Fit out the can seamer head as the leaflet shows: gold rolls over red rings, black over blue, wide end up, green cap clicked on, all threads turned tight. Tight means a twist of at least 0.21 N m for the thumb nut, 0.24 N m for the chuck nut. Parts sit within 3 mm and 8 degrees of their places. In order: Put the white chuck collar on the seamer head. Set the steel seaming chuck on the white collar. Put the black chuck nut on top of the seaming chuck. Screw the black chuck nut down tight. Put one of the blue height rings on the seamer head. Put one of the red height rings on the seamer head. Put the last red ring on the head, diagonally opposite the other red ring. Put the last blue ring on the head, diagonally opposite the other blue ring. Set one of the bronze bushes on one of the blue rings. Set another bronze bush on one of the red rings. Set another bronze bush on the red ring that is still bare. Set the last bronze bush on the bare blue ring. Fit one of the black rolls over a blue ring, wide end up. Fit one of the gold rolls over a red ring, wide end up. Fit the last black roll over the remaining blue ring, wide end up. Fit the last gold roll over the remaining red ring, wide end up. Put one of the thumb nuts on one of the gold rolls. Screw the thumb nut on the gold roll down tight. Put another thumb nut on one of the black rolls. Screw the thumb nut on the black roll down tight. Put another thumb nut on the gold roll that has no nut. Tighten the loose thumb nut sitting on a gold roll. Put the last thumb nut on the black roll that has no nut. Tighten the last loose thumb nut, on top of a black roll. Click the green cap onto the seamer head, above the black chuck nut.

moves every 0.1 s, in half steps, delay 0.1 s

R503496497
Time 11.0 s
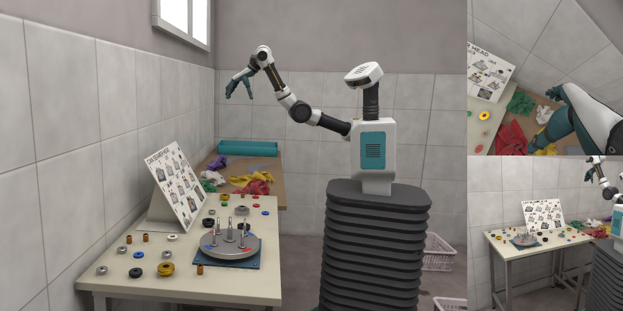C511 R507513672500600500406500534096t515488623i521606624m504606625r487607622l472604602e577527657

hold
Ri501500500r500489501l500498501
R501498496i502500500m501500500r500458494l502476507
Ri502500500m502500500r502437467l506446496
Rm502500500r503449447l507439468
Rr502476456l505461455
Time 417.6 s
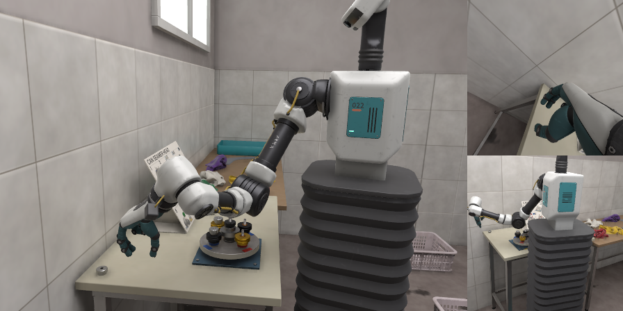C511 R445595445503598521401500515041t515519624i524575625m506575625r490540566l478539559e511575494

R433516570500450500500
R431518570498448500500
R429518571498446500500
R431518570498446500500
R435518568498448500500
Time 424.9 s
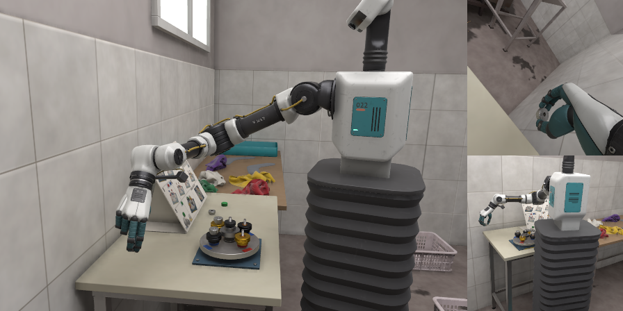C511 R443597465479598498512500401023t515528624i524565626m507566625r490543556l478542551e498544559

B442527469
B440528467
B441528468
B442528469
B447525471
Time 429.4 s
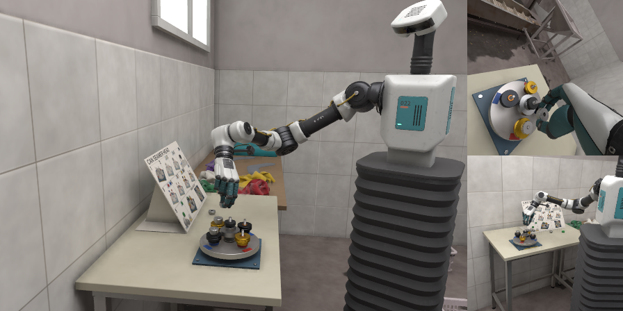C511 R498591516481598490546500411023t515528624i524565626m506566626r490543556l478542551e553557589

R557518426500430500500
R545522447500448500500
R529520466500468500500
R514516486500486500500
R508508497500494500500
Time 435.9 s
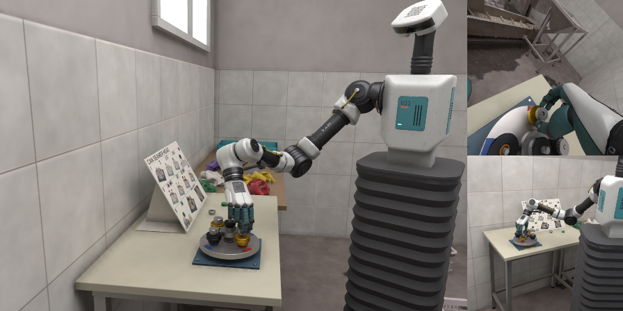C511 R509604501499600501539501408027t515526624i524568626m506569625r490540566l479539560e560567572

R504504501498422499500t500503499i500497499m500498499r500500499l500500499
R504498500500496500500t500506498i499495498m500494499r500500497l500500498
R504498501502566501500t501510497i499494498m500493498l501500497
R503496503502602501500r500500497
R504496501500608500500r500500497l501501497
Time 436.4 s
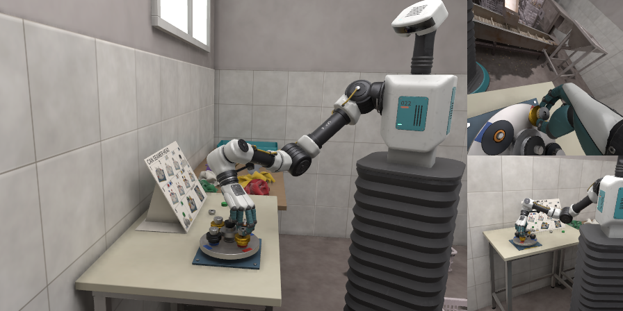C511 R509605501500600501549501413023t515529624i524566625m506568625r490540564l479539558e558564564

R503496499500610500500m500494499r500500497
R503496499499610502500i499494499r500500497l500500498
R503498499499610502500r500500497l500500498
R503498499499612502500
R500498500501614503500m499494498r500501497l500501498
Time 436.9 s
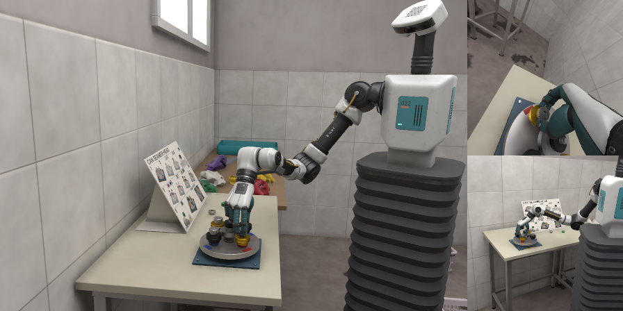C511 R510605501501600500449501414023t515529624i524566625m507568625r490540559l479540554e574578577

R500498500502616501500
R500498500502616501500
R499498502502618501500r499501499l500501499
R501498503504620501500
R501498503504626501500
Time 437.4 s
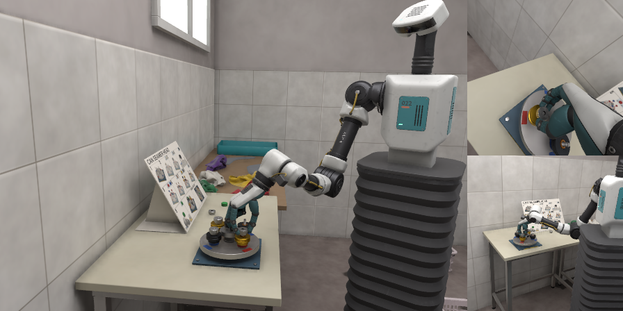C511 R509605501501600499401501489022t517528624i524566625m506566625r490541557l478541552e587583560

R501498503504626501500t499509498i499495499m500497499r500502499l500501499
R501496503502624501500t498510498
R501496503502618501500
R503496503502580501500t499511497
R502496505502536501500
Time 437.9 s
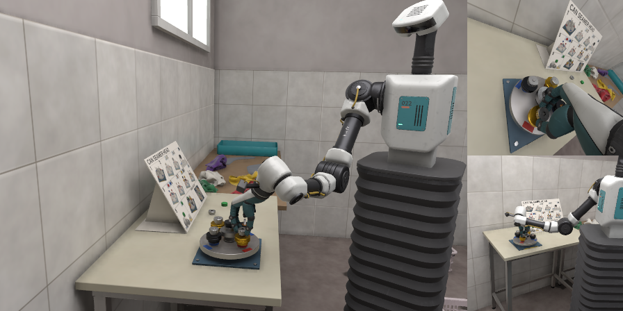C511 R509605500500600500441500581023t515527624i524565625m506566625r490543556l478542551e584572535

hold
hold
hold
R504492501498450499500t500506498i500498499m500498499
R504488501498402499500t500501500i500499500m500499500
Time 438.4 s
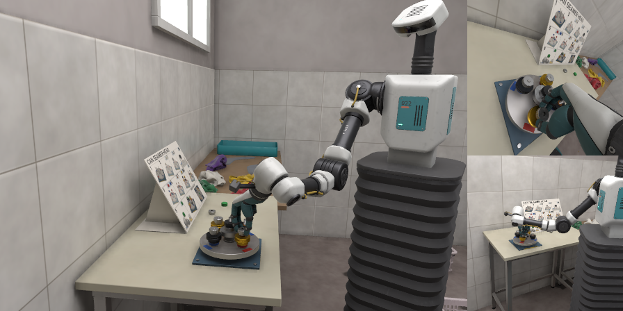C511 R509605500501600500439501579023t516527624i524565625m506566625r490543556l478542551e583571534

R503484503500376500500t500498500i500502500m500502500
R503482503499372502500t499496500i500503500m500504500
R503488499499370502500t499496500i500504500m500506500
R503492497497372501500m500503500
R501494496497376501500i500503500r500499501l500499501
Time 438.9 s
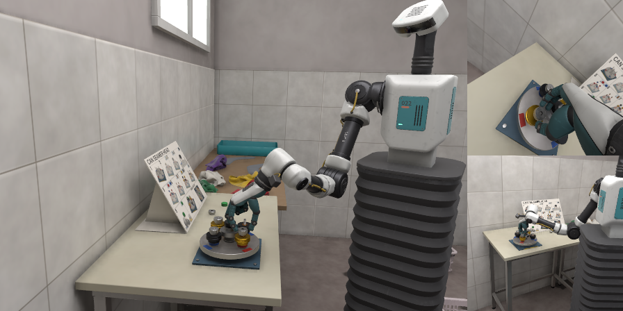C511 R509604501502600502401502484033t515522624i524570626m506571625r490543556l478542551e587582557

R503494499497380503500m500501500r500498504l501498503
R505494498497382501500r500499503l501498506
R505492498496382500500r500499506l500499503
R503490497496384500500l501498503
R503490497496386500500r500500502l501499503
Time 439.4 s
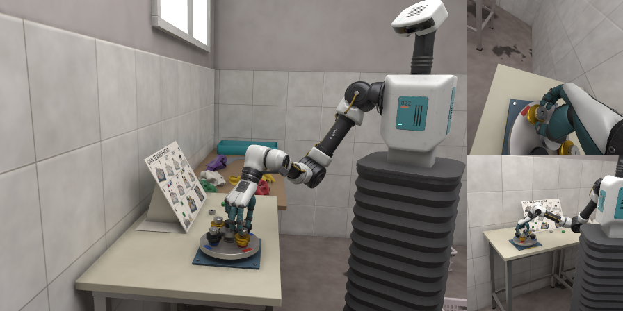C511 R509604501500600502452502412035t515522624i524572626m506572625r490541561l478540556e575578575

R503492497496388500500t500505500i500494500m501496501r500499504l501499504
R503496497496388500500
R503498497496388499500t500505500i500494500m500495500
R503502497496392499500t500505500i499499499m500501499
R503504497496396499500t500501499i499497499m500498499
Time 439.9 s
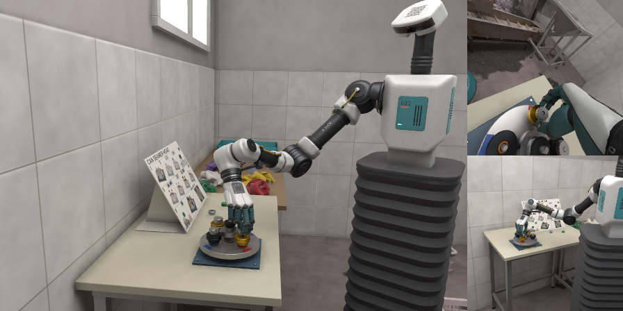C511 R509604501500600502545502410026t515527624i524568626m506569626r490540566l479539560e560566570

R504502500498442499500t500505499i499495499m500496499r500500499l500501499
R504498500500518500500t500508498i499492499m500493499r500500497l501500497
R503496503499578502500t500511498
R505496504499604502500t500509498i499495499m500497499r500500497l501500497
R504498501500608500500t501509497m500495498r500500497l501500497
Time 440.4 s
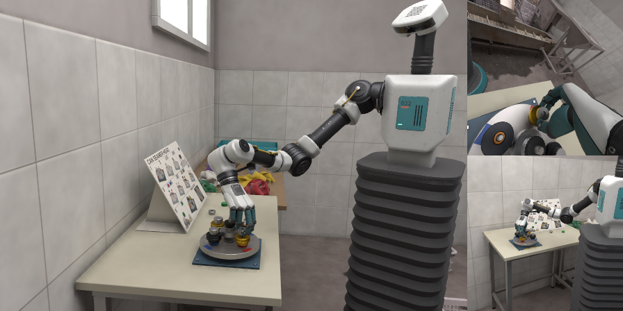C511 R509605501499600501546501411023t514529624i524566626m506567626r490540563l479539557e558564565

R504498500500612500500i499494498
R503498497499610502500t503508498r500500497l500500498
R503498497499612502500r500500497l500500498
R503496499499614502500
R503496499499616502500r500501498l500501498
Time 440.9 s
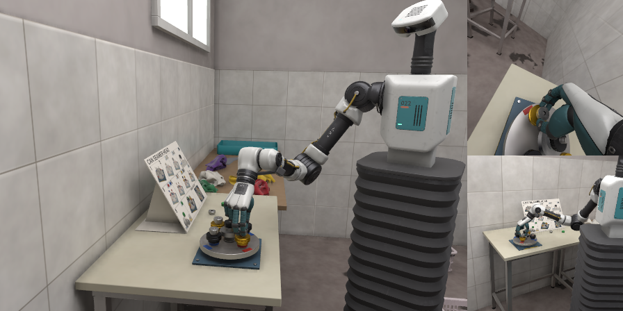C511 R509606501501600501445501416023t515528624i524566625m507567625r491540559l479539553e575578576

R503498499499614502500
R502498501499616502500
R502498501502620501500r499501499l500501499
R502498501502624501500
R503498499502626501500
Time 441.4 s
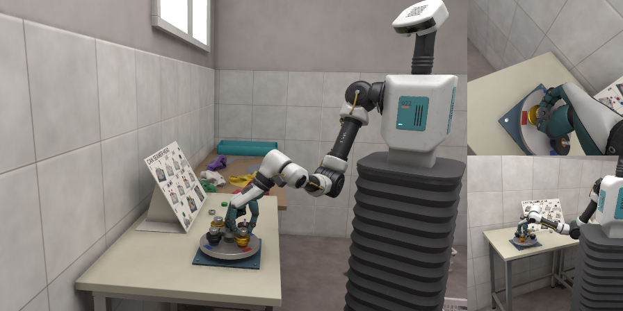C511 R509606501501600499400501504023t516528624i524566625m507566625r490541557l478541551e589582553

R502498501502626501500r500502499l500501499
R502496501502626501500
R502494501502602501500t500507498i499497499m500498499r500501500
R502490501502518501500t500502500i500499500m500499500r500499500l500500501
R502486501500430500500t500499500i500502500m500501500l500499501
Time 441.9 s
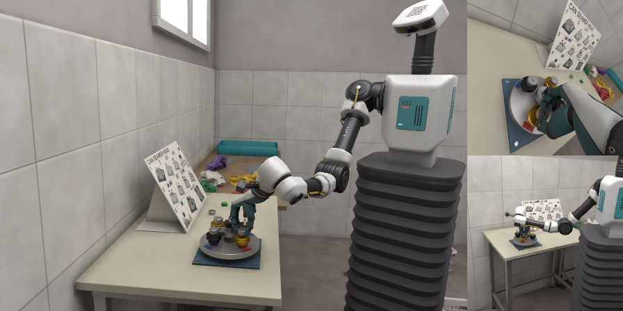C511 R509605500501600499438501579023t515527624i524566625m507566625r490543556l478542551e584572535

R503484503500384500500t501497500i500504500m500503500r500499500
R503484503499376502500t500496500i500505500m500504500
R504490501499374502500
R503494499499374502500m500502500r500499502l501500502
R503496497497378501500t499499500i500501500m500502500r500499504l501500503
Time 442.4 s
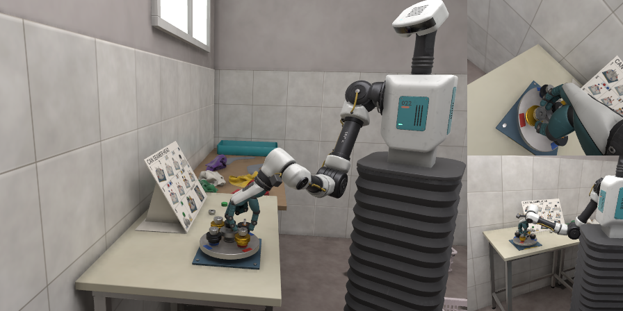C511 R509603501501600501400501492032t516523624i524571625m506570625r490541557l478541552e588581552

R503496497498382499500l500499503
R503496497498386499500r500500506l501498505
R504496500498386499500
R504496500496386499500r500500504l501499504
R503494499496388499500r500500502
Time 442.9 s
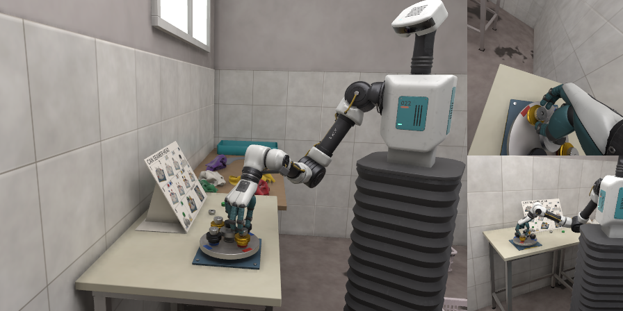C511 R509604501499600502454501411034t515522624i524571625m506572625r490540564l479539558e574578576

R501496498497390497500t500505500i500495500m500496500r500500502
R501498498499392497500
R501500498499392497500t500505500m500496500
R503502499498396499500t500504500i499500500m500501500
R503506499498398499500t500502500i499498500m500499500
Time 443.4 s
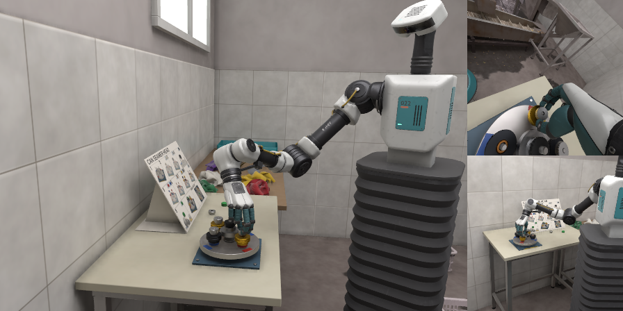C511 R509605501499600501554501416026t515527625i524568625m506569625r490540566l479539559e558564565

R504502500498424499500t500506498i499496499m500497499r500500498l500501498
R504498500499460497500t500509497i500493498m500494498r500500497l501500497
R504496501t500510497i500495499l501500497
Rt500511497i500495499m500495499r500500497l501500497
Rt499508498i499496499m500496499r500500497
